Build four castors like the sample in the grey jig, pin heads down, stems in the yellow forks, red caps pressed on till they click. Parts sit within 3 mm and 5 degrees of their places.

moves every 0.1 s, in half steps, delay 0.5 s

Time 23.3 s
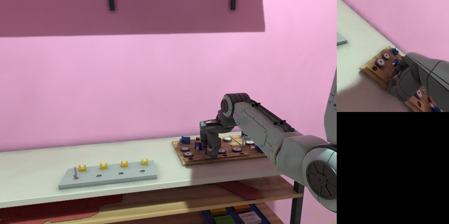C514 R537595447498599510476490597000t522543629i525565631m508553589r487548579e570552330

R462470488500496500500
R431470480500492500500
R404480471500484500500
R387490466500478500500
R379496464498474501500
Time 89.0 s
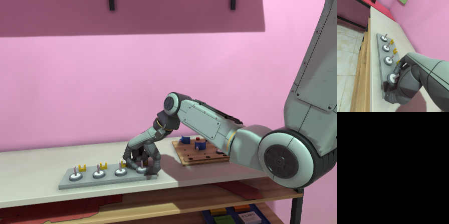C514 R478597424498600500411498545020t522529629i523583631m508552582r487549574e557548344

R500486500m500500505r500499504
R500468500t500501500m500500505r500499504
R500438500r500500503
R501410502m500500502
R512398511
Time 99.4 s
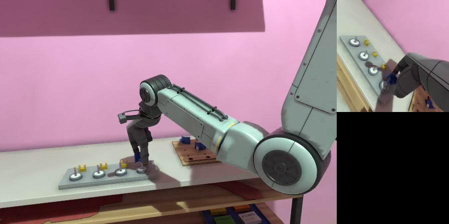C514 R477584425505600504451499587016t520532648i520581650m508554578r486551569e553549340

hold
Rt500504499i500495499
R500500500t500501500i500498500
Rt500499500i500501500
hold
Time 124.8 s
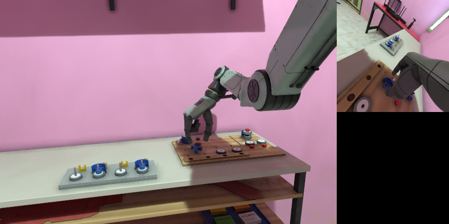C514 R529583461500600500403500474027t519524649i519589650m508552590r487548580e565527389

R500530500
R500530500
R500524500
R500514500
hold
hold
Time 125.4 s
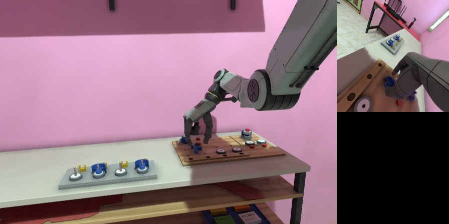C514 R529588461500600500403500475027t519524649i519589650m508552590r487548580e565527389

hold
Rt500504500i500495500
Rt500505500i501494500
Rt500505500i501494500
Rt500504500i501494500
Rt500504500i500494500
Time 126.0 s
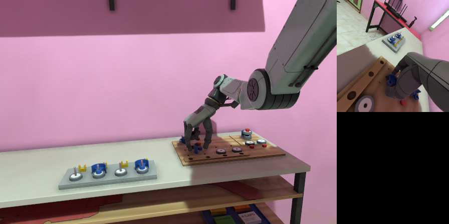C514 R529591461500600500403500475027t519524649i519589650m508552590r487548580e565526389

Rt500504500i500494500
Rt500502499i500497499
Rt501506498i501494498m500500497r500500498
R501494498i501494498m500500496r500500496
R499482498t500507499i501493499
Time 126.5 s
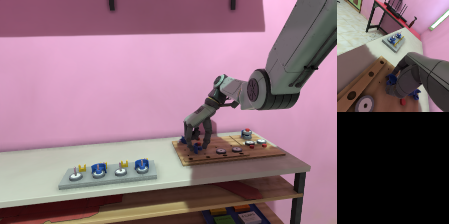C514 R529591461500600500403500475017t520530649i521581651m508552590r487548580e565526389

R491462496m500500496r500500496
R478444488m500500496r500500497
R460440477500510500500m500500496r500500497
R441452466500526500500m500500496r500501497
R422466457500538500500
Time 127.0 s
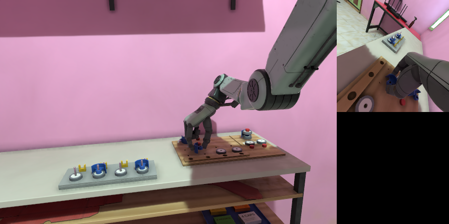C514 R529589461500600500403500475016t520531648i521580650m508552586r487549576e565527389

R410482449498550501500m500501497r500501498
R403494445498558501500r500501498
R405498446499560502500
R412500450502558501500
R418500451502556501500
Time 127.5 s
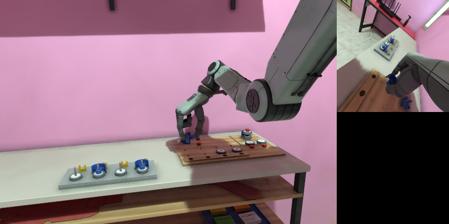C514 R516576454501600501400501492016t519531649i521579651m508553580r487549571e561534378

R421500454499554502500
R420502456499550502500
R420502456502548501500
R421502454502548501500
R421504454499544502500
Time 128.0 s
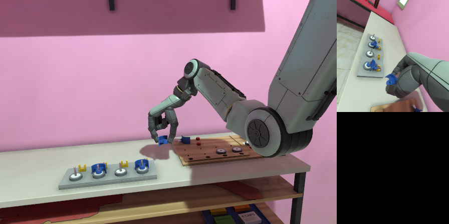C514 R494575441501600500409501541017t519531649i521579651m508554578r487550570e556543361

R426510458499536502500
R442514468500524500500
R462516480500514500500
R480514489
R493512496
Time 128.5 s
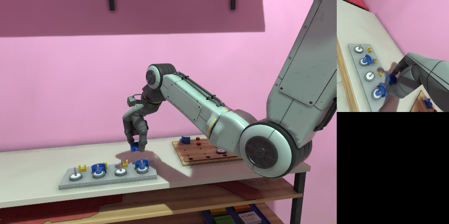C514 R469576427500600499441501580017t519531649i521579651m508554578r487550570e547546347

R498508499
R500504500
hold
hold
hold
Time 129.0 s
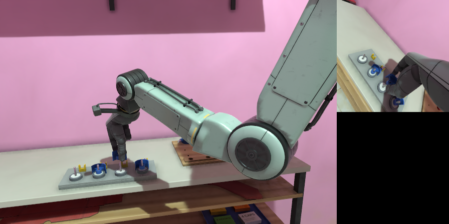C514 R460579422500600499451501587017t519531649i521579651m508554578r487550570e543545346

R501502498503498497500
R501506498508498494500
R500510500506498493500
R500512500503498497500
R500516500
R502522501
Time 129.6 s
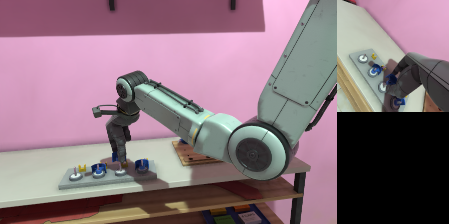C514 R460580422500600500451500587017t519531649i521579651m508554578r487550570e543545345

R500524500
R500526500
R500520500
R500512500
hold
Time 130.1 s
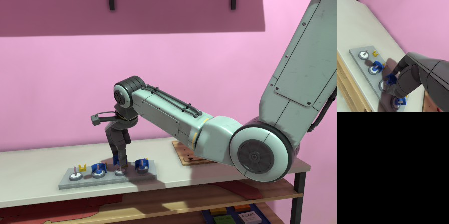C514 R460585422504600503449499586017t519531649i521579651m508554578r487550570e543545344

hold
hold
Rt501505499i500495499
Rt500502500i500498500
Rt500499500i500501500
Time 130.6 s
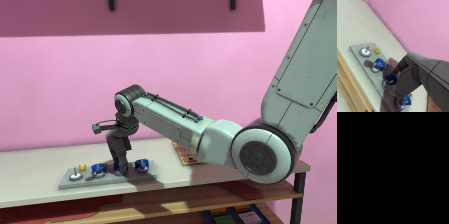C514 R460589422504600503449499586017t519531649i521579651m508554578r487550570e544546344

hold
Rt500499500i500501500
Rt500499500i500501500
Rt500497500i500503500
Rt500494500i499507499m500500502r500499503
Rm500499506r500499506
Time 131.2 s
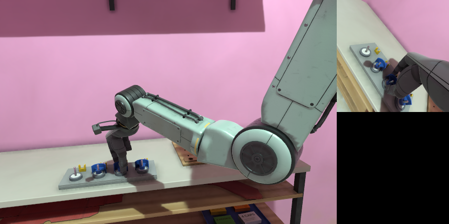C514 R460589422504600503449499586018t519529649i520581651m508554578r487550570e544546344

Rt500497500m500499509r500499507
Rm500500507r500499506
Rt500501500m500500503r500499504
R500498500m500500503
R500488500
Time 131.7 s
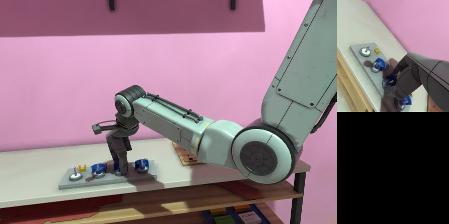C514 R460589422504600503449499586027t519524649i520587650m508553581r487549572e544546344

R505476505r500500501
R520462520500502500500
R535452538500504500500
R558462563500508500500
R574478579498514499500
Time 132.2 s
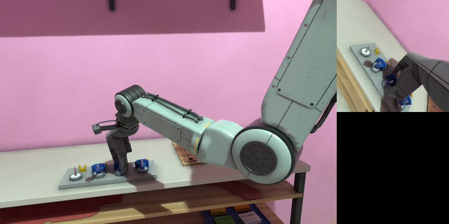C514 R460589422504600503449499586027t519524649i519589650m508552588r487548579e544546344

R583490586498518501500
R584496588499518502500
R584498588500520500500
R582498588499522502500
R582500588499522502500
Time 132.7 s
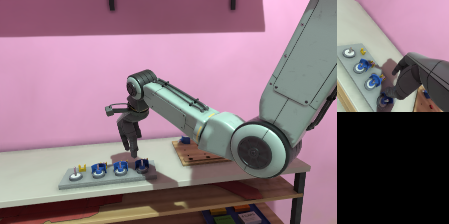C514 R472579436504600503455499589027t519524649i519589650m508552589r487548580e545545349

R584500588499520502500
R585500586500520500500
R581502585502520501500
R576504580501516502500
R568508572502512501500
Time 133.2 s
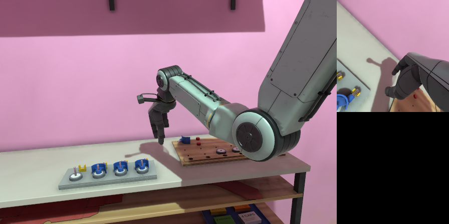C514 R495578460501600500473500596027t519524649i519589650m508552589r487548580e549542360

R550514553502510501500
R533518533
R514516516
R503510505
R500508500
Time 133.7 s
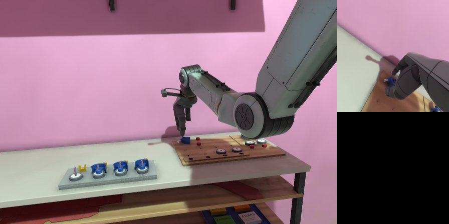C514 R515579481500600499488501599027t519524649i519589650m508552589r487548580e553537371

hold
hold
hold
R500512500
R500524500
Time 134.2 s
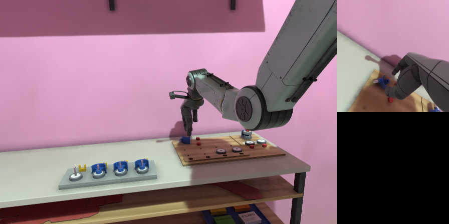C514 R522583488499600500491500600027t519524649i519589650m508552589r487548580e555534376

R500530500
R500530500
R500524500
R501514498
hold
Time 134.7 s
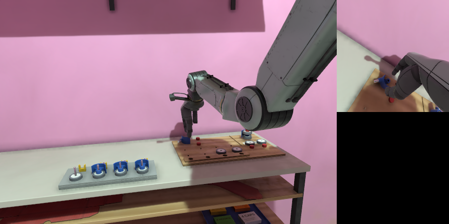C514 R522585488500600500491500600027t519524649i519589650m508552589r487548580e555535376

hold
hold
R500500500
Rt500502500i500499500
Rt500505500i500495500
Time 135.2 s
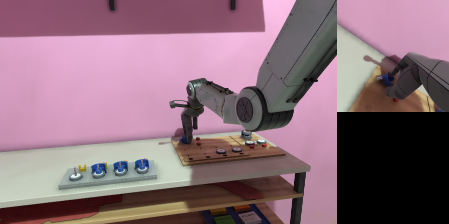C514 R522591488500600500491500600027t519524649i519589650m508552589r487548580e555535376

Rt500505500
Rt500505500i500495500
Rt500504500i500495500
Rt500504500i501495500
Rt500504500i501495500
Rt500502499i500498499
Rt500506498i500494498m500500497r500501497
Rm500500496r500500496
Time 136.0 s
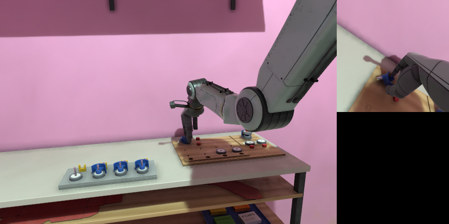C514 R522591488500600500491500600019t519530649i520584650m508552589r487548580e555535376

R500498500t501506499i501494499
R498486499m500500496r500500497
R497474497500502500500m500500496r500500497
R494470490500516500500m500500496r500500497
R491472481500534500500m500500496r500500497
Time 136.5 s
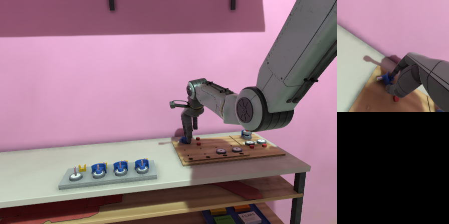C514 R522591488500600500491500600016t519532649i520581650m508552589r487548579e555535376

R485480478498550499500
R483490477498558499500m500501497r500501498
R485494478501562498500
R485498478501564498500r500501498
R486500476498566499500
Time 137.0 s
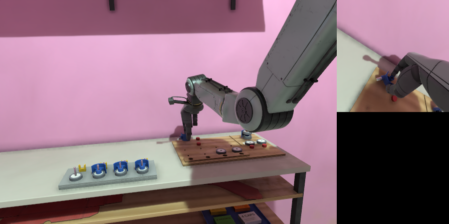C514 R521586486499600500500500600015t520532648i520581650m508552582r487548573e553535374

R486500476498566499500
R484504475499564498500
R484510475499560498500
R487514480498548499500
R491516485498534499500
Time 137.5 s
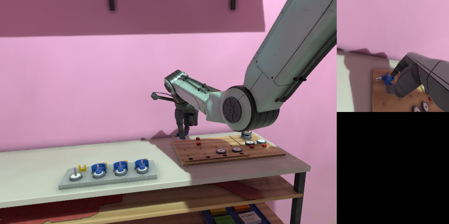C514 R517584481499600501549500587016t520532649i520581650m508553578r487550570e545533375

R496514491500518500500
R499512496
R499508498498500499500
hold
hold
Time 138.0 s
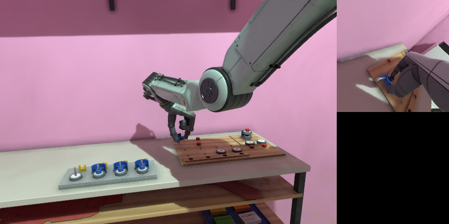C514 R513586474500600501589500545016t520532649i520581650m508553578r487550569e533521384

R502502501
hold
hold
R499502498506502502500
R499506496510504503500
